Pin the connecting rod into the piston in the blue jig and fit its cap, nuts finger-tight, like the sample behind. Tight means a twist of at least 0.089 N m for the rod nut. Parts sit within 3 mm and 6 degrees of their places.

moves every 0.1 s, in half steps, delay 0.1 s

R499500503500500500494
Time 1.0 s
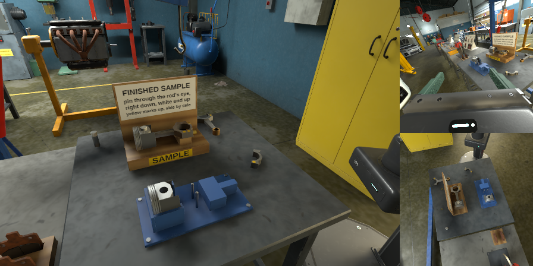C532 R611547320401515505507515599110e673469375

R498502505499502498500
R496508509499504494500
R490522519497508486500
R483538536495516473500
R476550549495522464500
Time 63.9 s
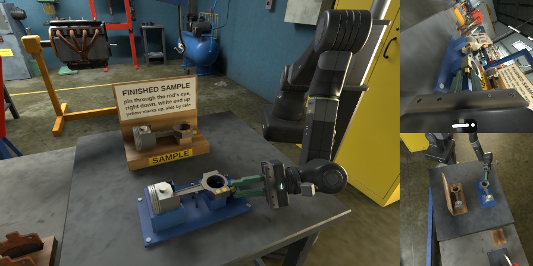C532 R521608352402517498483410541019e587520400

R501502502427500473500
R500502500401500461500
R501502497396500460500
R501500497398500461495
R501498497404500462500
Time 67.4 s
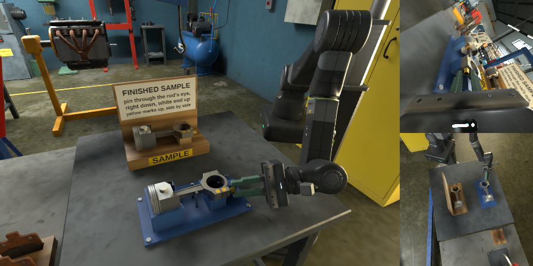C532 R521608352403523495478420557014e586517402

R499502498396500460500
R501502497396500460500
R501500497401500461495
R501500497405500461500
R501498497408500462500
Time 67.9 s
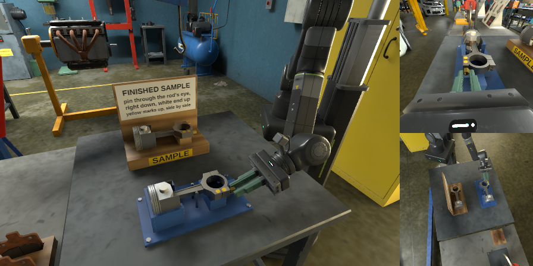C532 R521608351415537463464509593014e578506414

R499498498409500464500
R499498498421500469510
R500498500458500484506
R501498502503500501500
R499500503548500518500
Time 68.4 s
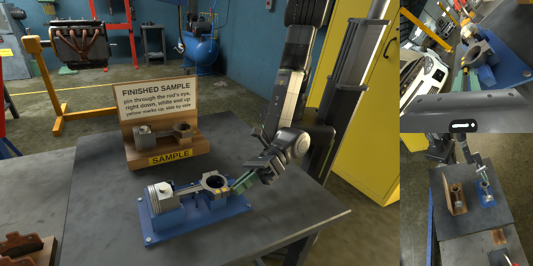C532 R521608350421531447471558576020e570506417

R500500504577500530500
R499500507588500535500
R499500507591500536500
R499498507594500537500
R499498507599500539500
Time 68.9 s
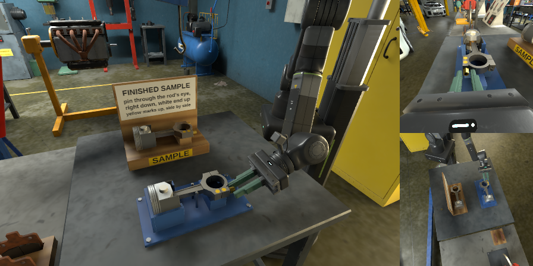C532 R521608351410536475465475590020e581508410

R499496507604502540500
R499496507607502541500
R501496506588502535489
R502498504543500518500
R499498503492500497500
